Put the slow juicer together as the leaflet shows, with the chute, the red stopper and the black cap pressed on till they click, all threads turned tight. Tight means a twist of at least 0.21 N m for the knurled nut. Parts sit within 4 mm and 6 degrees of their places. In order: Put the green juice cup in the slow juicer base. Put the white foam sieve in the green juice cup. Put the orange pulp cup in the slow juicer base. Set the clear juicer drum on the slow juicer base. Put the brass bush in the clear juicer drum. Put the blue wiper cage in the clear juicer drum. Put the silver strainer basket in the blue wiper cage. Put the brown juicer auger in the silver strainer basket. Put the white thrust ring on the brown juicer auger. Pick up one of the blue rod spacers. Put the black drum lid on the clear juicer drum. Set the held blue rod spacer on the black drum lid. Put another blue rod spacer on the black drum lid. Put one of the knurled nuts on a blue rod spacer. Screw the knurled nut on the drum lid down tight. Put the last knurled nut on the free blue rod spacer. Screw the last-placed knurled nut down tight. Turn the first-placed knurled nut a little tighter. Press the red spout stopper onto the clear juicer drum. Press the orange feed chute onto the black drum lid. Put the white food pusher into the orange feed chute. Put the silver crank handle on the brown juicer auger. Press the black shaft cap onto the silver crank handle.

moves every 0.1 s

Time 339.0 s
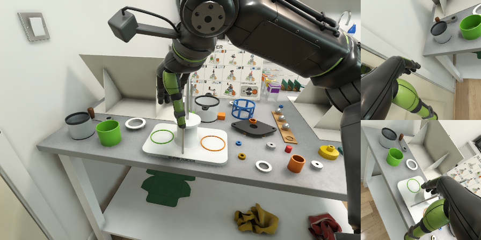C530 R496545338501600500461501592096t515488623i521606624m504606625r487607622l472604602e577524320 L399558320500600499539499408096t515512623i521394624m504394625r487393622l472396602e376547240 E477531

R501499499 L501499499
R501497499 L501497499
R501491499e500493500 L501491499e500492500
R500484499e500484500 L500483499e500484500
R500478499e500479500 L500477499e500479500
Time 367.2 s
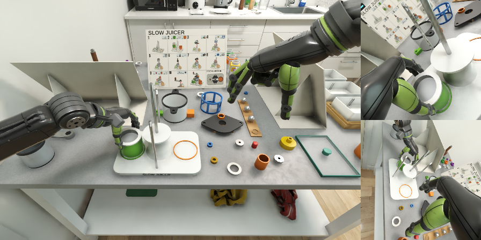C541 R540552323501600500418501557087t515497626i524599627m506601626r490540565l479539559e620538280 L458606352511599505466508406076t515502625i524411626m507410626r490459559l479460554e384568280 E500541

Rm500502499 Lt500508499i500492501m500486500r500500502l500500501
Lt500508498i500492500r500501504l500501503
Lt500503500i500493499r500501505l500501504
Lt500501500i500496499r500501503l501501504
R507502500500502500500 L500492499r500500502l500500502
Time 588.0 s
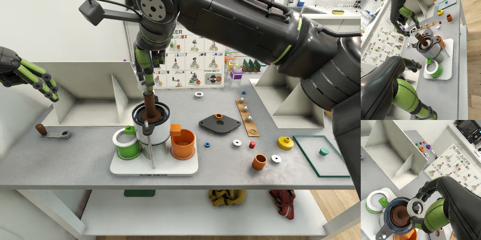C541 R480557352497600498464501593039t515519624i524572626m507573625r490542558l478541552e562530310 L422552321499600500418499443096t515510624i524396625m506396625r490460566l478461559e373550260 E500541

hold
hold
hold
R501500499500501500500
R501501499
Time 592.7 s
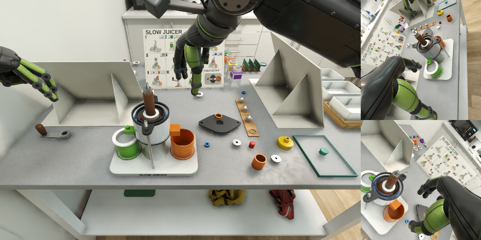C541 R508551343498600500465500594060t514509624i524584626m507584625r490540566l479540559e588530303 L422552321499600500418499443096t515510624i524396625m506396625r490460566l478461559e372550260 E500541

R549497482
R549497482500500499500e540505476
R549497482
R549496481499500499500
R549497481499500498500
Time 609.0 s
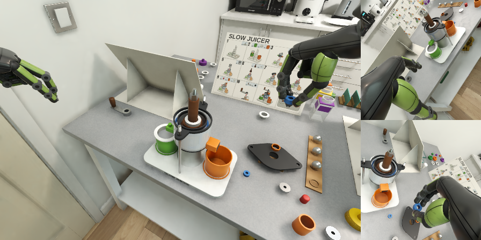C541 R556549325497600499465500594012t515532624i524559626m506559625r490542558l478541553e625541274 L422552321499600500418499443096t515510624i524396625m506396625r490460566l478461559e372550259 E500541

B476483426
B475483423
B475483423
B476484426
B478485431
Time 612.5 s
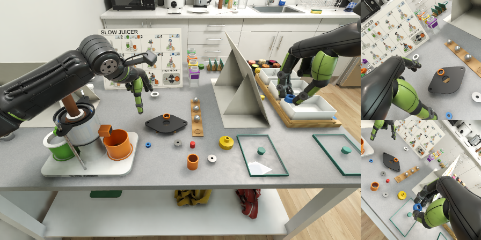C541 R556549325497600499465500594012t515532624i523559626m505559625r490542558l478541553e624540274 L473585373516599503495504400096t515512623i524394624m506394625r490460566l478461559e405558301 E500541

L532524532500483497500
L529528529500484497500
L520536520501488498500
L509543510501494499500e516518503
L502538504
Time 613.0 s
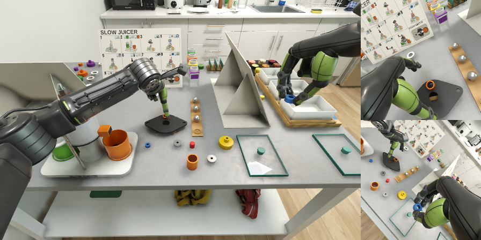C541 R556549325497600499465500594012t515532624i523559626m505559625r490542558l478541553e623540274 L486603386519598506518503402096t515512623i524394624m506394625r490460566l478461559e423566308 E500541

L499527500501499500500
L499515499
hold
hold
hold
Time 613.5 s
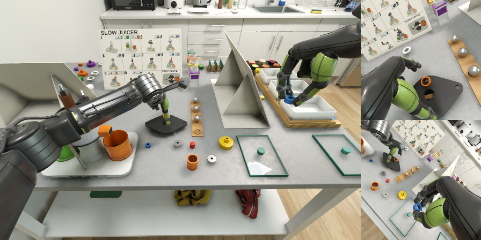C541 R556549325497600499465500594012t515532624i523559626m505559625r490542558l478541553e624541274 L487611387519598507519503402096t515512623i524394624m506394625r490460566l478461559e424570308 E500541

hold
hold
L498498499
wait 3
Lt504507498i498496498m498493498r500503499l501502499
Lt504510496
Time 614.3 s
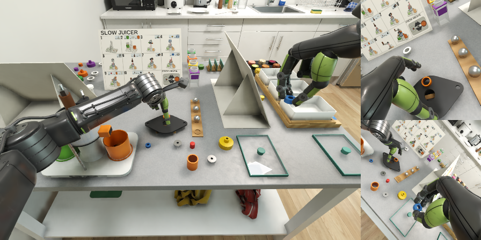C541 R556549325497600499465500594012t515532624i523559626m505559625r490542558l478541553e624541274 L486611387519598507519503402096t517516622i523394624m505390624r490462566l479462559e423570308 E500541

Lt503509497m498494499r500503499l501502499
Lt501508497m499497500r500503499l501502500
Li500497499m500498500
Lm500498500r500502500l501501501
Li500497499m500498500r500502501l501501502
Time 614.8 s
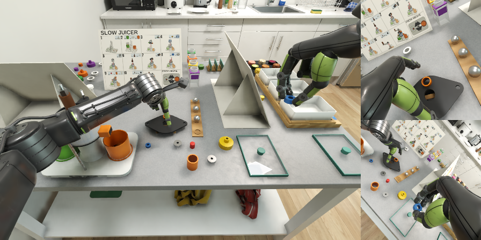C541 R556549325497600499465500594012t515532624i523559626m505559625r490542558l478541553e624541274 L486611387519598507519503402096t519525618i522391623m504384624r491466566l480465559e423570308 E500541

Li500496498
Lr500501501
Ll501501502
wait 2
L498509497i500497499
L497520495500501499500l501500501
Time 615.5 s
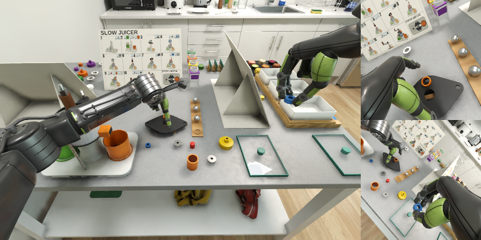C541 R556549325497600499465500594012t515532624i523559626m505559625r490542558l478541553e624541274 L486612386519598507519503402096t519525618i522392623m504383624r491467567l480466561e423571308 E500541

L497524496i500497499
L498522498i500497499
L499520499i500497499
L499517499i500497499
L499510499i500497499
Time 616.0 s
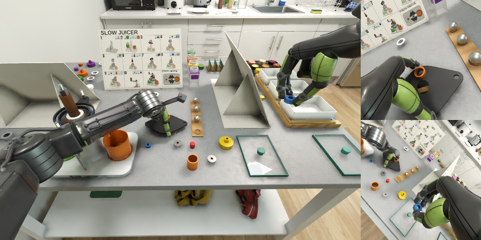C541 R556549325497600499465500594012t515532624i523559626m505559625r490542558l478541553e624541274 L486624386519598507518503402096t519525618i522387621m504383624r491467568l481466562e423577306 E500541

hold
hold
hold
Lt499491504i500503501m500506501
Lt497489505i500507503m500507502
Lt496486505i501507503m499507502
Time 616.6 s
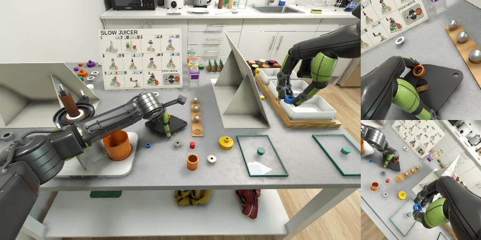C541 R556549325497600499465500594012t515532624i523559626m505559625r490542558l478541553e624541274 L486625386520598507518503402096t518519621i522389622m504388625r491467568l481466562e423577306 E500541

Lt495482505i501507503m499507502
Lt496482504i502507502m499507501
Lt497482504i501508503m499507501
Lt499483504m499508501
hold
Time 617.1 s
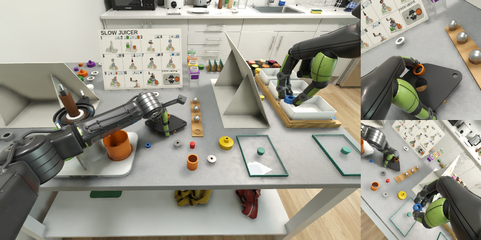C541 R556549325497600499465500594012t515532624i523559626m505559625r490542558l478541553e624541274 L486625386520598507518503402096t513513623i524388621m503392626r491467568l481466562e423577306 E500541

Li499509503
Lm500507501
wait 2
L499485499e499490503
L499468499e497482504
L499452500e497477505
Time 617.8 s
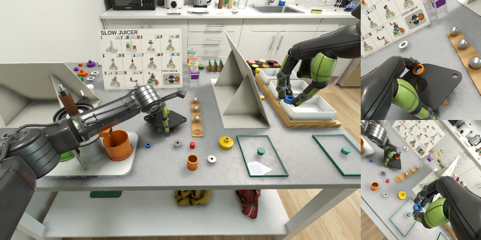C541 R556549325497600499465500594012t515532624i523559626m505559625r490542558l478541553e624541273 L486617385519598507518503402096t513513623i523388621m503392626r491467568l481466562e422574307 E500541

L499446498500501500500e498475505
L496444493500504500500e492475502
Rt499506499i499495498m501498499 L492446487500508500500e485477498
L486455480500512500500e476481493
L482464475500516500500
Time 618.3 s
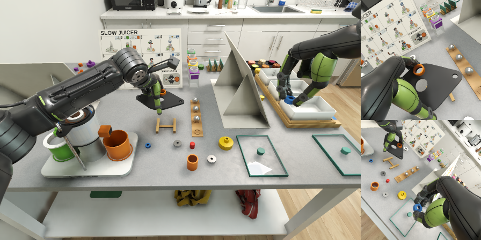C541 R556549325497600499465500594012t514531624i523558625m506559625r490542558l478541553e624541273 L482590379520598504504503400096t513513623i523388621m503392626r491467568l481466562e415561306 E500541

L480472472499519500500
Rt502507498i500497499 L480476471499520500500
L480478471500519499500
L480478471500519499500
L481478470499519500500
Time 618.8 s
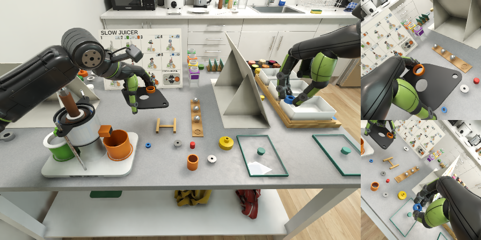C541 R556549325497600499465500594012t514532624i524558625m507560625r490542558l478541553e624541274 L471578364520598497469503405096t513513623i523388621m503392626r491467568l481466562e399558297 E500541

L481478471499519500500
L481478471500520500500
L481479471500520500500
L481479471499519500500
L481478471499519500500
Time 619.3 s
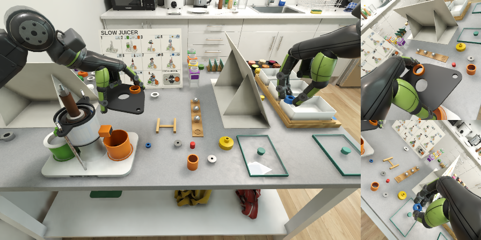C541 R556549325497600499465500594012t514532624i524558625m507560625r490542558l478541553e624541274 L461567348517598490438503422096t513513623i523388621m503392626r491467568l481466562e390556289 E500541

L481478471499519499500
L481478471499519499500
L481478471499519500500
L481478471500519500500e494492492
L482479472500519500500e494490492
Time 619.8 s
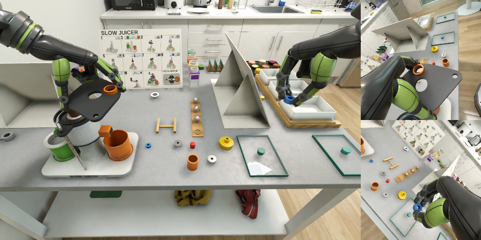C541 R556549325497600499465500594012t514532624i524558625m507560625r490542558l478541553e624541274 L451555332513598484414503449096t513513623i523388621m503392626r491467568l481466562e385554283 E500541

L482480474499517500500e497492496
Rt502507499 L486483478499514500500
L490487484499510500500
L495493491499506500500
hold
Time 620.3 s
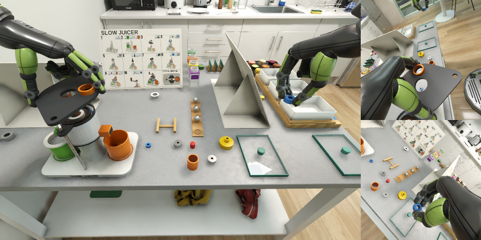C541 R556549326497600499465500594012t515532625i524558625m507560625r490542558l478541553e624541274 L446549324510598481406503466096t513513623i523388621m503392626r491467568l481466562e384551282 E500541

hold
hold
L500499499
hold
L501499499
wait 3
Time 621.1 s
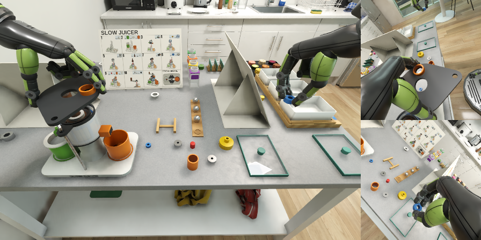C541 R556549326497600499465500594012t515532625i524558625m507560625r490542558l478541553e624541274 L446549324510598481406503466096t513513623i523388621m503392626r491467568l481466562e384551282 E500541

B500503500
B500512500
B500524500
B500537501
B500547501
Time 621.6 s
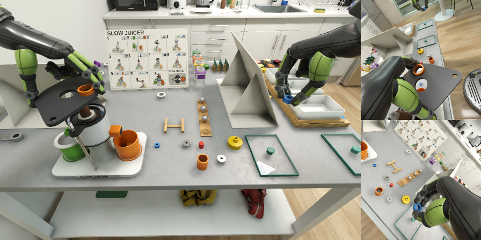C541 R555549326496600499465500594012t515532625i524558625m507560625r490542558l478541553e625540274 L445549324509598481406502466096t513513623i523388621m503392626r491467568l481466562e384551282 E500541

B500554501
B500558501
B500558502
B500556501
B500550501
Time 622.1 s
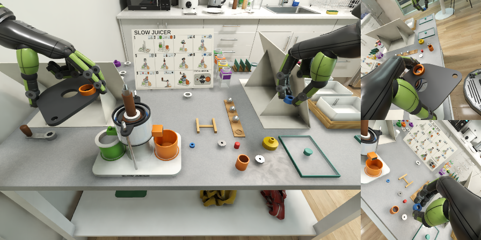C541 R556549326497600499465500594012t515532625i524558625m507560625r490542558l478541553e628541274 L446549324510598481406503466096t513513623i523388621m503392626r491467568l481466562e387551282 E500541

B500542501
B500532501
B500521500
hold
hold
